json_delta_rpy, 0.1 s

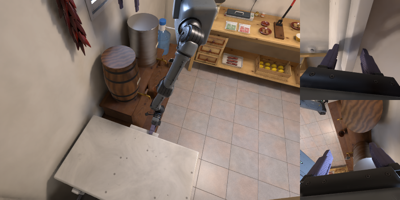R 392 20 1560, -1 4 -100, 92 -38 -3, 94. L 254 506 821, 34 89 -31, -11 -29 -95, 56. Base. Camera 274 1041 2077, -1 -56 -83, -100 0 1

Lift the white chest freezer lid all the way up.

{"left": {"grip": 0.17}}
